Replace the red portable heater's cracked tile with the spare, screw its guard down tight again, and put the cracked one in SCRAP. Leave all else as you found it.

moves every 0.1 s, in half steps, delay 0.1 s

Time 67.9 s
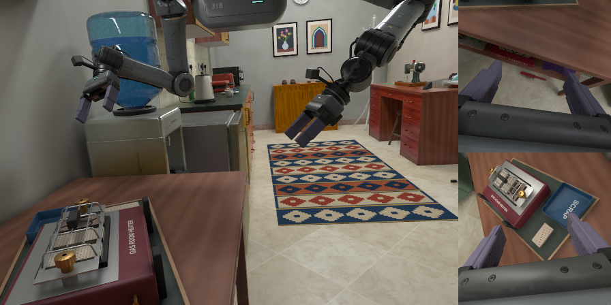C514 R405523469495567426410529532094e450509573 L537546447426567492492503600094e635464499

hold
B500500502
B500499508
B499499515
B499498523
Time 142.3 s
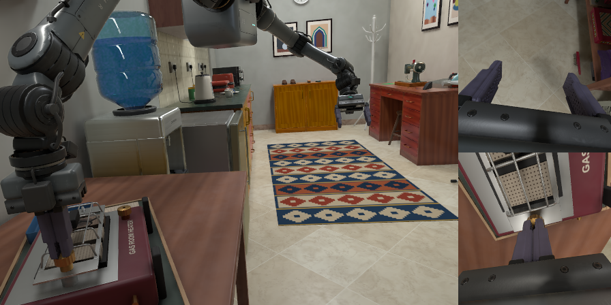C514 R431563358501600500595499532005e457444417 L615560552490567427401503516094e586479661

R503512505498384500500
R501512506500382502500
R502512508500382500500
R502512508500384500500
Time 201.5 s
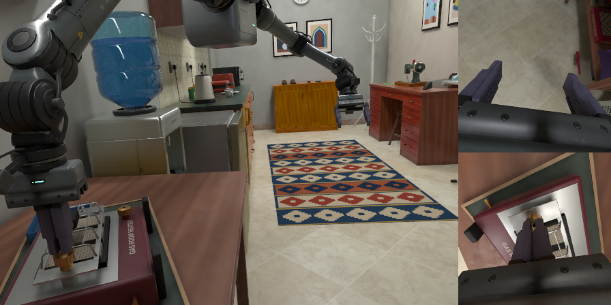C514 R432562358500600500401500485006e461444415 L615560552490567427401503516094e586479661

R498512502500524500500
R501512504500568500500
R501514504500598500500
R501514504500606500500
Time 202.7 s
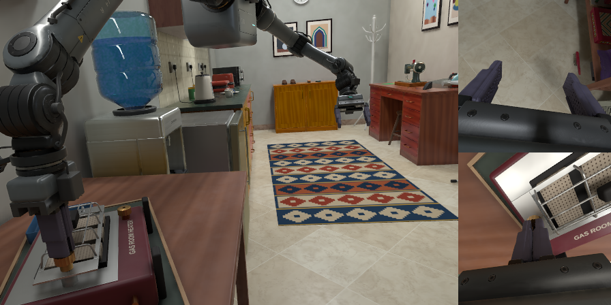C514 R431563358500600500523500597006e460445415 L614561552490567427401503516094e586479661

R501512504500608500500
R501512504500608500500
R501512504500608500500
R503512504500608500500
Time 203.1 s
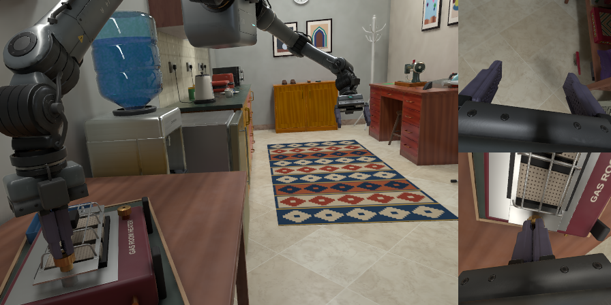C514 R431563358500600500581500559006e460444416 L614560552490567427401503516094e586479661

R503512504500584500500
R501512504500540500500
R501512504500512500500
hold
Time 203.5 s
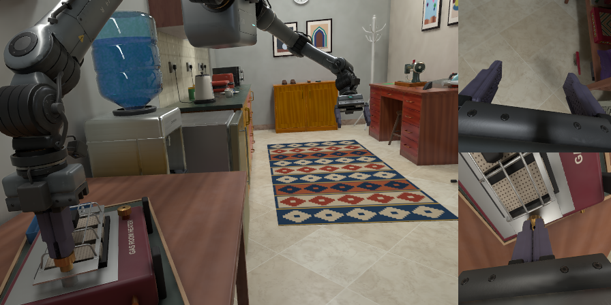C514 R431563358500600500600500505006e460444416 L614560552490567427401503516094e586479661

hold
R502504502
R502498500500492500500
R502496498500450500500
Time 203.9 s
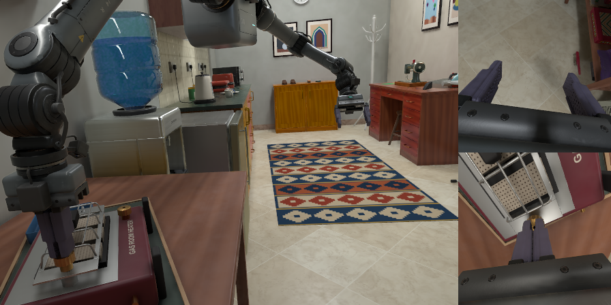C514 R432563358500600500600500505006e460444416 L614561552490567427401503516094e586479661

R500496498500406500500
R500498498500386500500
R500500500500382500500
R500500502500382500500
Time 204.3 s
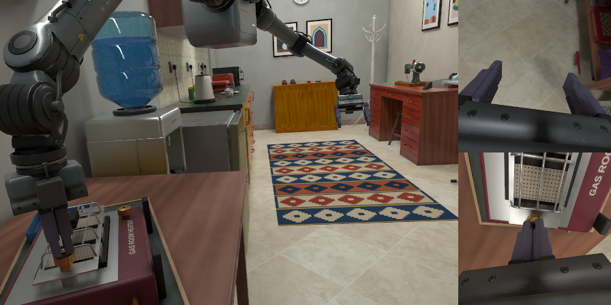C514 R432562358500600500565500576006e460444415 L615560552490567427401503516094e586479661

R500500500500382500500
R500500498500382500500
R500500500500382500500
R500500502500384500500
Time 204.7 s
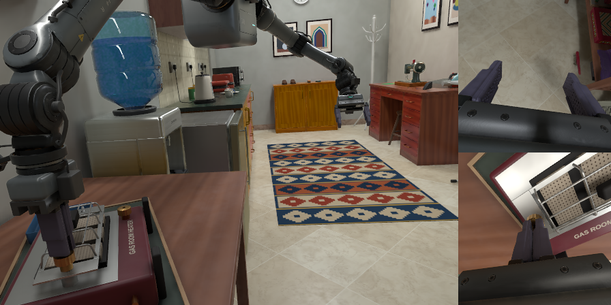C514 R432562358500600500481500598006e461444415 L615560552490567427401503516094e586479661

R500500500500382500500
R500500500500382500500
R500500500500382500500
R500500500500382500500
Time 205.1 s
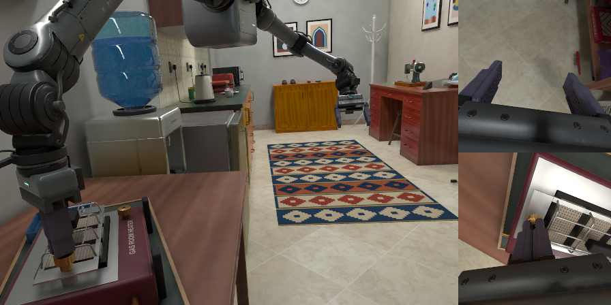C514 R432562358500600500412500547006e461444415 L615560552490567427401503516094e586479661

R500500500500382500500
R500500500500384498500
R498500500500382500500
R500502500500382500500
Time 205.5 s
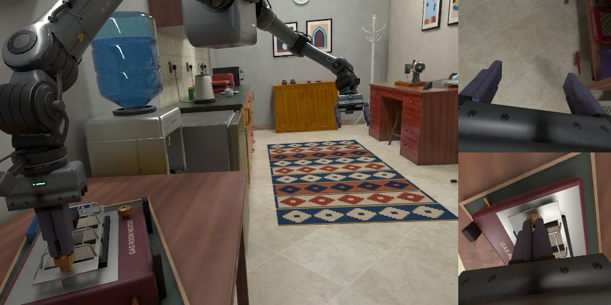C514 R431562358500600500408500460006e461444415 L614560552490567427401503516094e586479661

R502500500500382500500
R500500500500382500500
R500500500500382500500
R500502500500382500500
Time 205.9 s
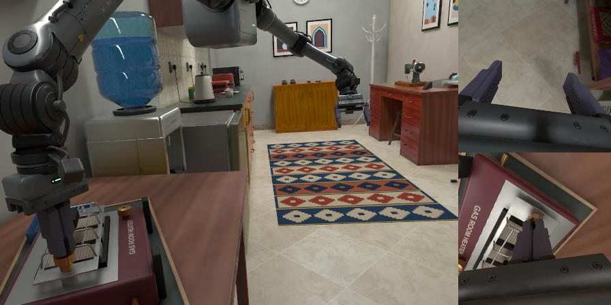C514 R432562358500600500463500407006e462444415 L615560552490567427401503516094e586479661

R500502500500390500500
R500508502500432500500
R501514504500484500500
R500514502500546500500
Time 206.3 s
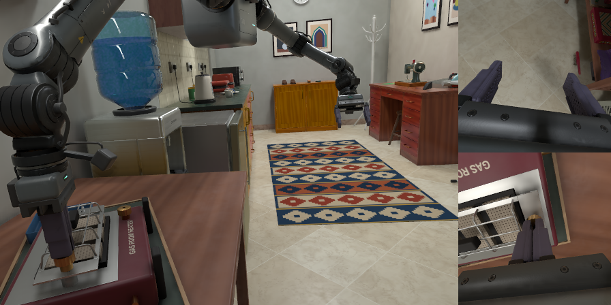C514 R432563358500600500524500403006e461445415 L614560552490567427401503516094e586479661

R499514504500596500500
R499514504500618500500
R501514504500620500500
R501514504500620500500
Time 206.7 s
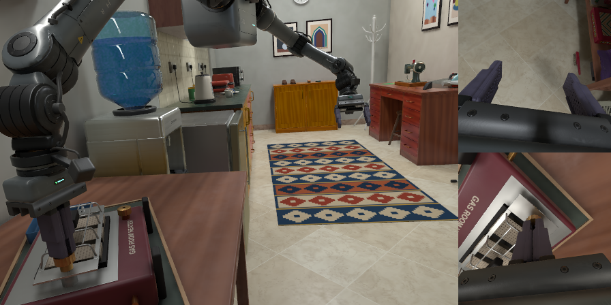C514 R432563358500600500458500409005e461445415 L614561552490567427401503516094e586479661

R501514504500622500500
R501514504500622500500
R501514504500622500500
R501512506500620500500
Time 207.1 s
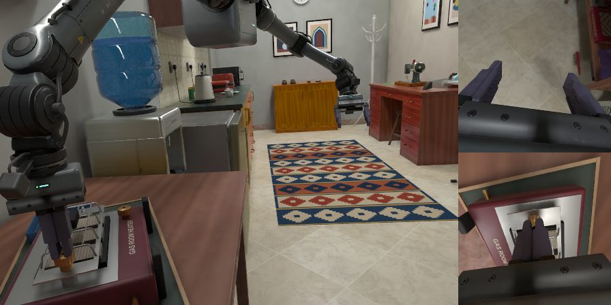C514 R432563358500600500403500476005e461445415 L614561552490567427401503516094e586479661

R501512506500620500500
R501512506500622500500
R501512504500622500500
R501512504500620500500
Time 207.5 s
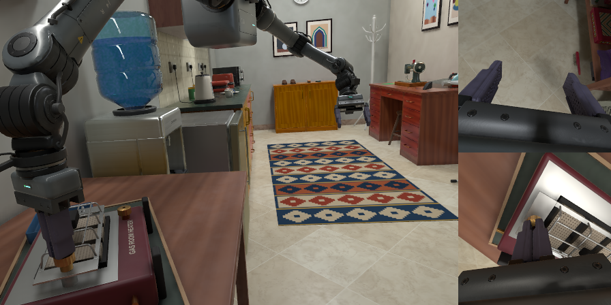C514 R431563358500600500428500569005e461445415 L614561552490567427401503516094e586479661

R501512504500620500500
R503512504500622500500
R503512504500622500500
R501512504500620500500
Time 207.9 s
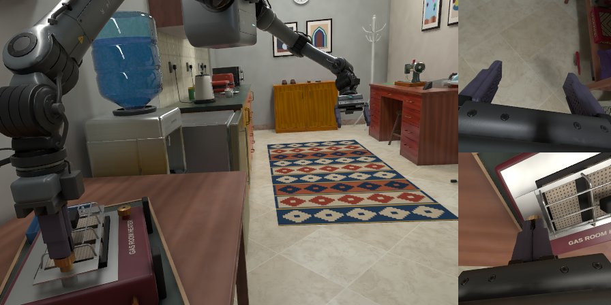C514 R431563358500600500509500600006e461445415 L614561552490567427401503516094e586479661

R503512504500620500500
R503512504500622500500
R503512504500622500500
R502512502500620500500
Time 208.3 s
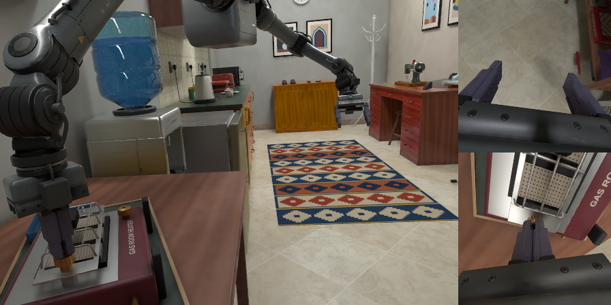C514 R431563358500600500584500555006e461445415 L614561552490567427401503516094e586479661

R502512502500612500500
R500512502500570500500
R500512502500526500500
hold
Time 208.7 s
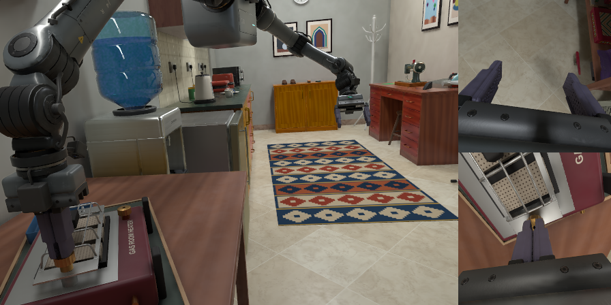C514 R431563358500600500600500506006e461445415 L614561552490567427401503516094e586479661

hold
R502504502500502500500
R502498500500494500500
R502496500500452500500
R500496500500408500500
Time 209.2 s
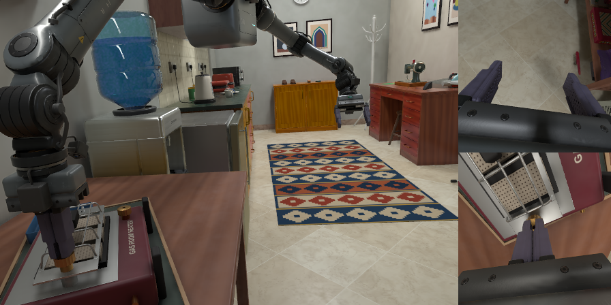C514 R432563358500600500600500507006e461445415 L614560552490567427401503516094e586479661

R500498500500388500500
R500500500500382500500
R500500500500382500500
R500500500500382500500
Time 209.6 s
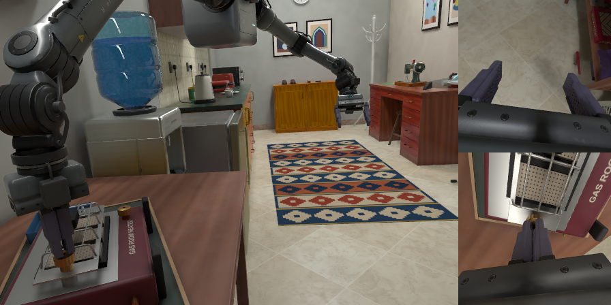C514 R432562358500600500565500576006e461444415 L615560552490567427401503516094e586479661

R498500498500382500500
R500500498500382500500
R500500500500382500500
R500500502500384500500
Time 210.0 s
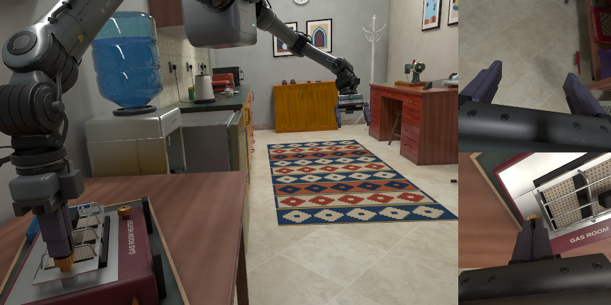C514 R432562358500600500481500598006e461445415 L615560552490567427401503516094e586479661

R500500500500382500500
R500500500500382500500
R500500500500382500500
R500502500500382500500
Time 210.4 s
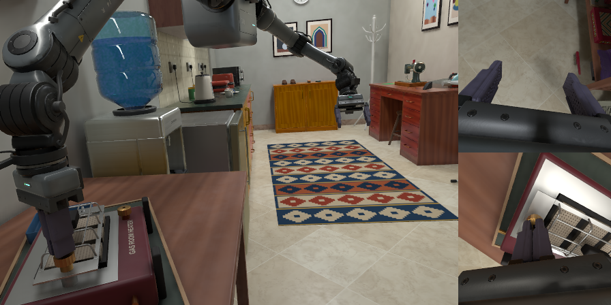C514 R432562358500600500407500537006e461444415 L615560552490567427401503516094e586479661

R500502500500382500500
R500500500500382498500
R500500500500382500500
R500500500500384500500
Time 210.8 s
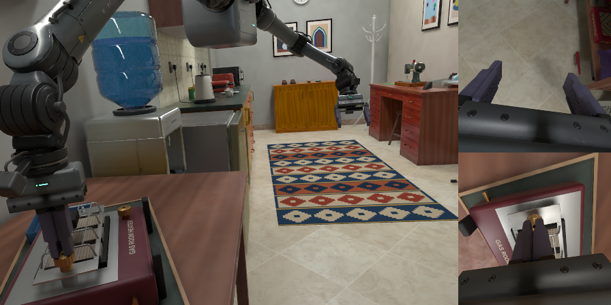C514 R432562358500600500413500450006e462445415 L615560552490567427401503516094e586479661

R500500500500382500500
R500502500500390500500
R500508502500432500500
R501514504500484500500
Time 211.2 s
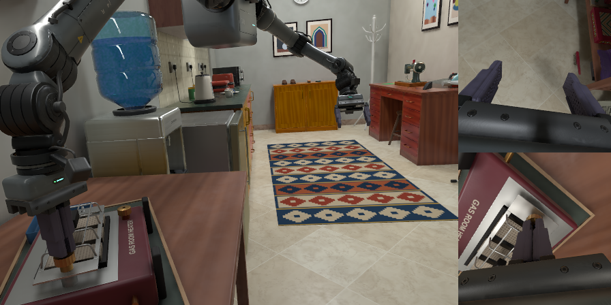C514 R432562358500600500471500404006e462445415 L615560552490567427401503516094e586479661

R500512502500546500500
R501514504500596500500
R501514504500616500500
R501514504500620500500
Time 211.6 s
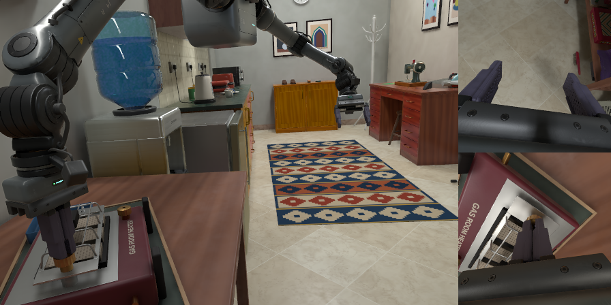C514 R432563358500600500439500421006e461445415 L614561552490567427401503516094e586479661

R501514504500622500500
R501514504500622500500
R501512504500622500500
R499512504500622500500
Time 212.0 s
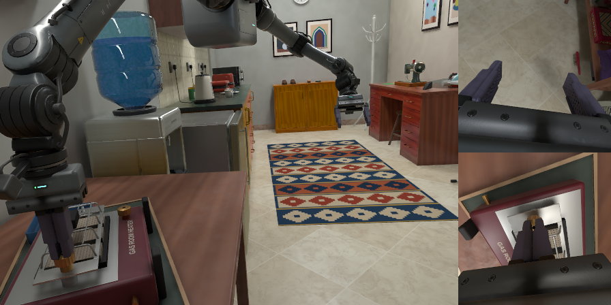C514 R432563358500600500401500487005e461445415 L614561552490567427401503516094e586479661

R501512506500620500500
R501512506500620500500
R501512506500620500500
R503512505500622500500
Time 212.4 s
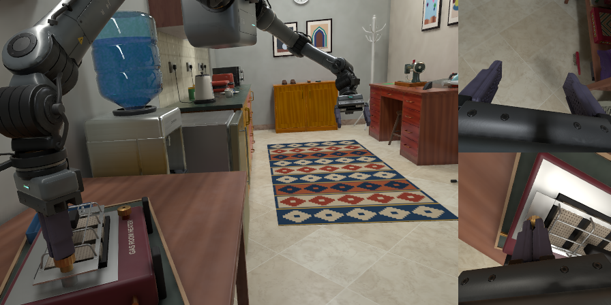C514 R431563358500600500436500577006e461445415 L614561552490567427401503516094e586479661

R503512505500622500500
R503512504500620500500
R503512504500620500500
R503512504500620500500
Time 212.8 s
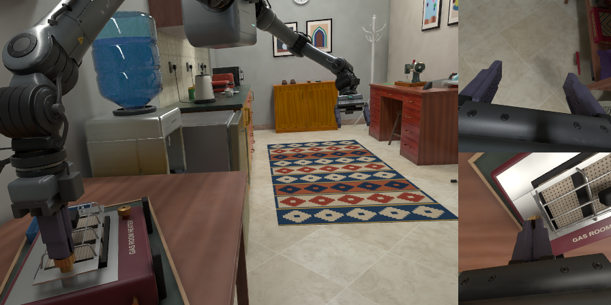C514 R431563358500600500520500598005e461445415 L614561552490567427401503516094e586479661

R503512504500622500500
R502512502500622500500
R502512502500622500500
R502512502500614500500
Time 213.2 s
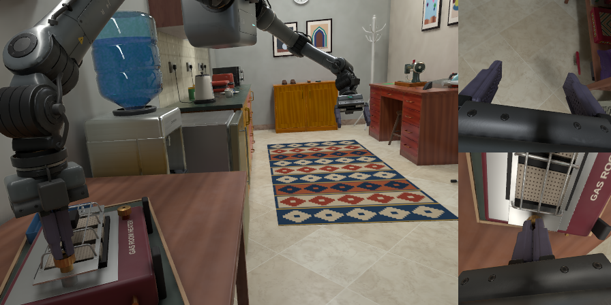C514 R432563358500600500583500555005e461445415 L614561552490567427401503516094e586479661

R500512502500570500500
R501512504500526500500
hold
hold
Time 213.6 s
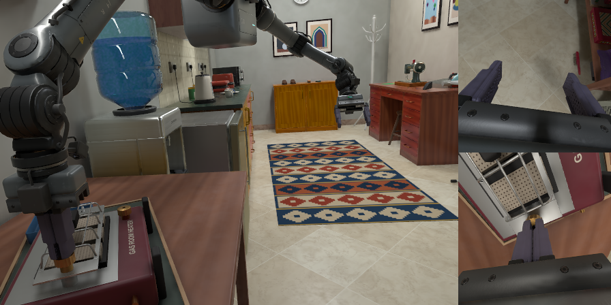C514 R432563358500600500600500505006e461445415 L614560552490567427401503516094e586479661

R500504502
R500498502500494500500
R500496502500452500500
R498496498500406500500
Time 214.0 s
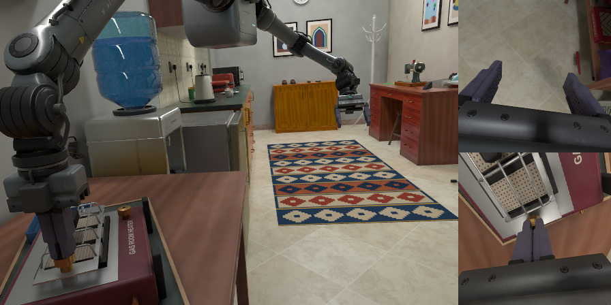C514 R432563358500600500598500520006e461445415 L615560552490567427401503516094e586479661

R498498498500386500500
R500500500500382500500
R502500500500382500500
R502500500500382500500
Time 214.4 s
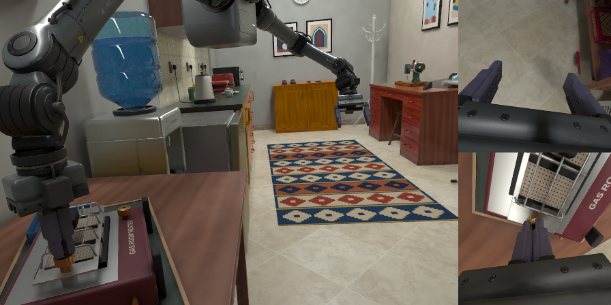C514 R432562358500600500556500583006e461445415 L615560552490567427401503516094e586479661

R500500500500382500500
R500500500500382500500
R500500500500382500500
R500500500500382500500
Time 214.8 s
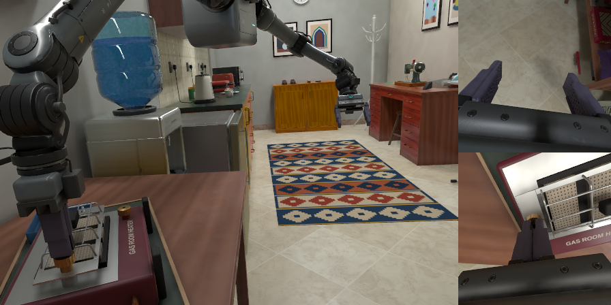C514 R432562358500600500460500592006e461445415 L615560552490567427401503516094e586479661

R500500500500382500500
R500500500500382500500
R500502500500384500500
R498502500500384500500
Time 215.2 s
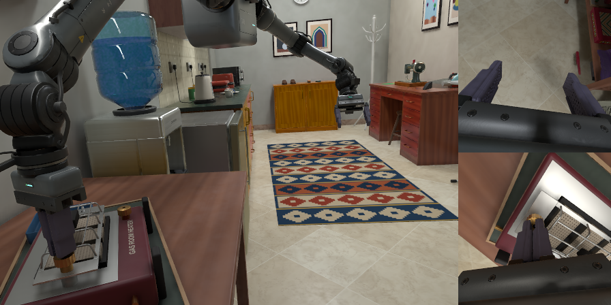C514 R432562358500600500407500537006e462445415 L615560552490567427401503516094e586479661

R500500500500382500500
R500500500500382500500
R500500500500382500500
R498500500500382500500
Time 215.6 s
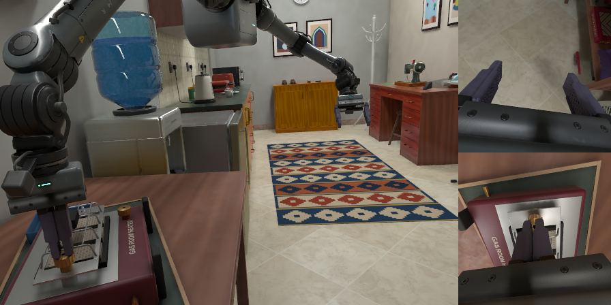C514 R432562358500600500419499441006e462445415 L615560552490567427401503516094e586479661

R500500500500382500500
R502500500502382500500
R500500500502382500500
R500502500500390500500
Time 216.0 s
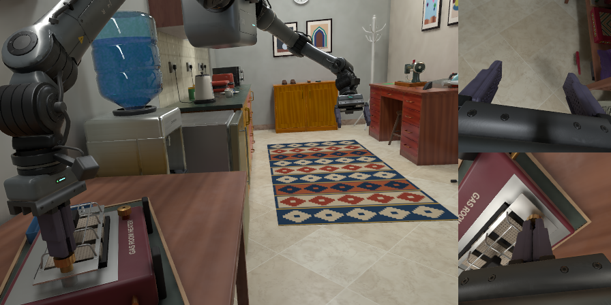C514 R432562358500600500485500401006e462445415 L615560552490567427401503516094e586479661

R500508502500432500500
R500514502500486500500
R500512502500546500500
R501514504500594500500
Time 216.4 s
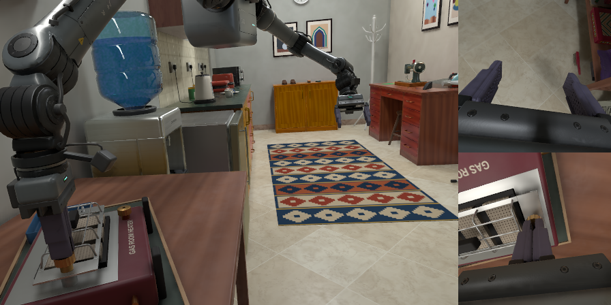C514 R432563358500600500511500401005e461446415 L614560552490567427401503516094e586479661

R501514504500616500500
R501514504500622500500
R501514504500622500500
R501514504498620500500
